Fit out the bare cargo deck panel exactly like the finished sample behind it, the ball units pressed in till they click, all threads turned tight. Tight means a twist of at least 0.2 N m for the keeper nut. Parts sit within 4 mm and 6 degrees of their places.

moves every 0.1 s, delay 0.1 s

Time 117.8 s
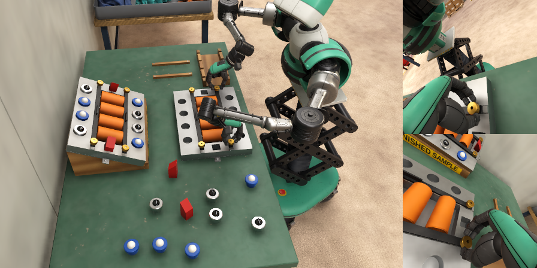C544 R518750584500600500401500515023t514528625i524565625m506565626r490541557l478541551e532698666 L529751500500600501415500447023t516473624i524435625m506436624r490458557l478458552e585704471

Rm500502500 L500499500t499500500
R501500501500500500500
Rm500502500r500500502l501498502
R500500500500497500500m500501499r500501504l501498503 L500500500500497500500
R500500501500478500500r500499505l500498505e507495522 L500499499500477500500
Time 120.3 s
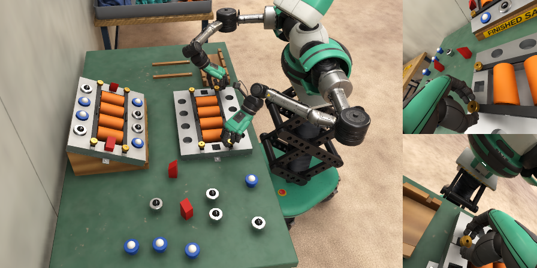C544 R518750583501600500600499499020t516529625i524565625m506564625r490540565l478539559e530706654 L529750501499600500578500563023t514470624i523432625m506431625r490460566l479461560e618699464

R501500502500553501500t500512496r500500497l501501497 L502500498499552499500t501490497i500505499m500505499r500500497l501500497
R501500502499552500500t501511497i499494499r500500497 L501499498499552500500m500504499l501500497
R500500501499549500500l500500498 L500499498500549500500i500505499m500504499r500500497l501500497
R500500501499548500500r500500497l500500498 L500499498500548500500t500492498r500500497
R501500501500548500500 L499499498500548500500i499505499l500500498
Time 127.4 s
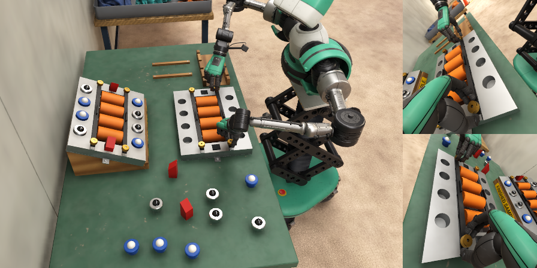C544 R518750585500600501468501405026t515526624i524568625m506568625r490540565l479539559e543697690 L529750499500600499537499407027t515474624i524432625m506432625r490460564l478461557e616700464

R499499500500452500500 L501499501501453501500
R499500499500452500500 L501500501500453500500e526494504
R500500499500453500500 L501500501500453500500
R500500499500453500500 L500499501501453501500
R500500499500452500500t500502500m500499500 L500500501501452501500t500498500i499502500m501502500
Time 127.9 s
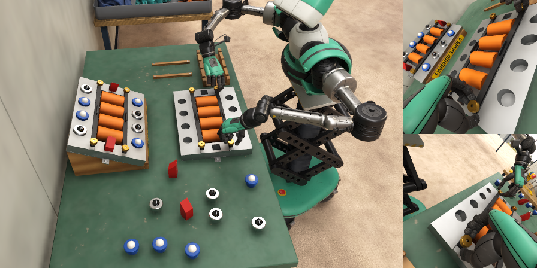C544 R517750584500600500548500412026t515526624i524568625m506568625r490540566l479539559e537704680 L529750500501600499593499464027t515474624i524432625m506432625r490460566l479461559e631696466

R499500499500450500500t500505500i500496500m500495500 L500500501500450501500t500495500i500505500m501505500
R500501499501447500500e487498451 L499500501500446501500t500495500i500501500m500505500
R500501499501450500500t500505500m500501500 L499500500500449501500t500495500m500500499
R500501499501458501500t500502499i500501500m500499499 L499501500501457501500t501498499i499503499m500503498
R500501500501485501500t500506498i499499500m500497499r500500499 L500501500500485500500t501493498i499505499m500504498r500500498l500500499
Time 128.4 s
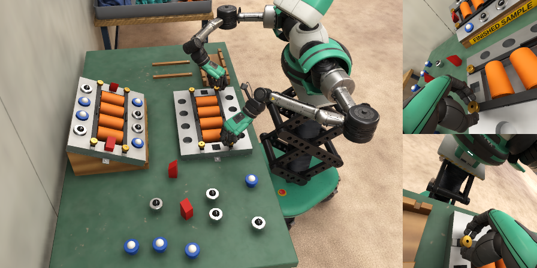C544 R517750584501600499598499481021t515529625i524565625m506565625r490540566l479539559e530705658 L529750500500600500588500548022t514470625i524433626m506434626r490460566l479461559e623698465

R500501501501524501500t500510497i499496499m500494499r500500497l500500498e503500520 L500501500499523499500t502489496i499507498m500506498r500500497l500500497
R500500502500549500500l501500497 L501500499499548498500i499505499l501500497
R501500502500553500500t501507498m500497499r500500497e511501549 L502500499499553499500t501488497m500504499r500500497e537491506
R501500502499550500500t503509498i499495499m500496498r500500497l501501497 L501500499500550500500t500490497i499506499r500500497l501499498
R501500502499548500500t504511498m500495498r500500497 L500500499501548500500l500500498
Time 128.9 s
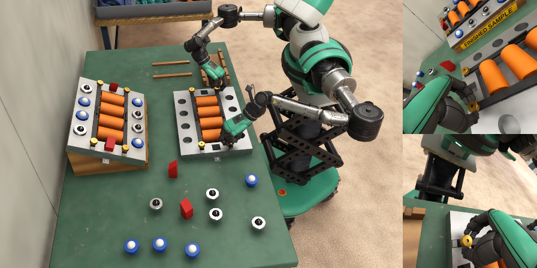C544 R517750584500600500586500449020t513530624i523565625m506564625r490540563l479539557e532706666 L529751500501600499599499516019t516469624i524434625m506435625r490460562l479461556e629696466

R501500502499547500500t504511497r500500497l500500498e517495541 L500500499501547500500r500500497l500500498
R501500501500547500500t504510497r500500497l500500498 L500500499500546500500l500500498
R501500501500548500500i500494498l500500498 L500500499500547500500
R502500501499549501500 L500500500500549500500t499491497r500499498l500499498
R502500501499549501500i499494498r500501498l500501499 L500500500500549499500
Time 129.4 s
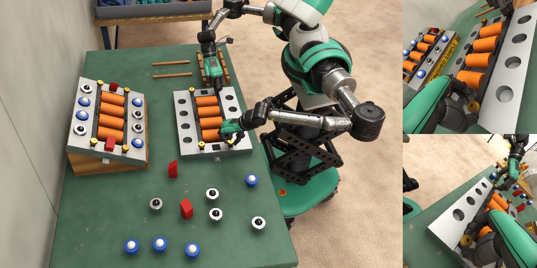C544 R517750584500600501521501402019t514531624i524566625m507564625r491540559l479540553e540703685 L529751500500600499579499439019t516469624i524434626m506435625r490460559l479460553e628696466

R502500501499549501500 L500500500500548499500
R502500500499548500500 L500500500500548500500r499499499l500499499
R502500500499549500500t502509498r499501499l500501499 L500500500500549500500
R502500500499552501500 L500500500499551500500
R502500499499555501500 L500500500499554499500t501490497m500504499r500499499l500499500e452506509
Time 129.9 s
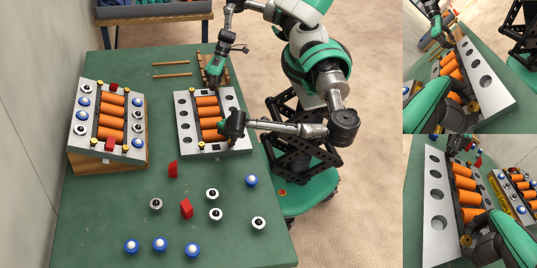C544 R518751585501600501441501419019t515531624i524566625m507564625r490541557l479541552e542699689 L528751500499600500507500400019t514469624i524435626m506435625r490459557l478459551e609702465

R502500499499559501500m499495498r500502499 L500500500499559499500
R501500499500558501500t501506499i500496499m500497499r500501500e476499449 L499500500499557499500t501493499i500503499m500502500
R501500499500548501500t500501500i500499500m500499500r500499500 L500500500499547500500t500499500i500501500m500501500r500501500l500501500
R501499499t500499500i500501500m500501500 L500499500499523500500t500501500i500499500m500499500
R501499499500485500500i500502500m500502500 L501499500499485500500t500502500i500498500m500498500
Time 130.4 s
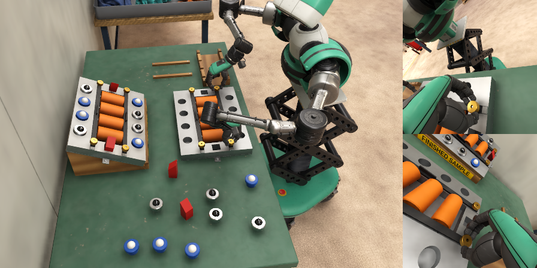C544 R518751584500600500400500500020t514530624i524566625m506564625r490542556l478541551e533699670 L528751500500600501423500436020t515470624i524435625m506435625r490458556l478458551e587705470

R500499500501453500500t501499500i500503500m500502500e517496543 L501499499500453500500t500502500i500498500m500498500
R500498502501438500500i500502500 L502498499500438500500
R501497501500438501500i500499500e525496547 L502497499501437500500
R500498501499443500500e520495533 L502498499501442501500
R499498500499448500500 L501498499501447501500
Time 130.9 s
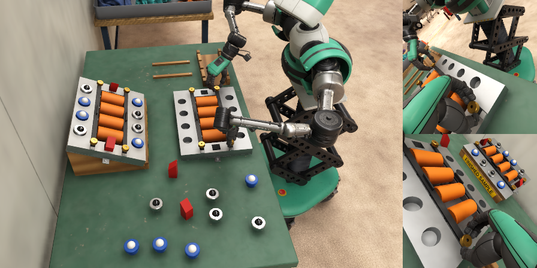C544 R518750584501600502422502438024t515528624i524569625m506567625r490541556l478541551e540698685 L528750500500600499479499402025t515472624i524433626m506433625r490459556l478459551e601703466

R499499500499450500500 L501499500501450501500
R499499500499451500500 L501500500501451501500m500500499
R499499500499452500500 L501499500501451501500
R500499500499453499500 L501499501501451501500e536492504
R500500500500453499500 L501499501501452501500
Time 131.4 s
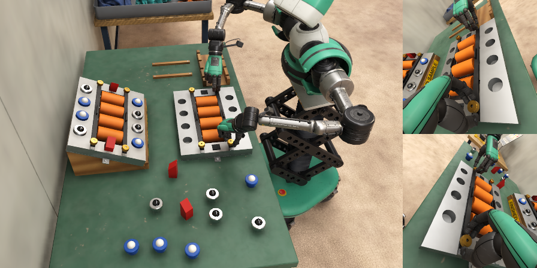C544 R518750584499600501497501400024t515528624i524567625m506567625r490541556l478541551e542700688 L529751499501600499562499421026t515472624i524432626m506432625r490459556l478459551e623697465

R500500499500452500500 L501499501501453501500
R500499499500452500500 L501499501500453501500
R500500499500452500500r500500502l500499502 L500499501500452501500i499502499m500499500r500500503l501501502
R499500499500451500500t500505500i500496500m500495500r500499510l501498509e485501456 L500500501500450501500t501496501m500501501r500501510l501502509
R499501499500448500500 L499500501501447501500t500496500i500501500m500499501
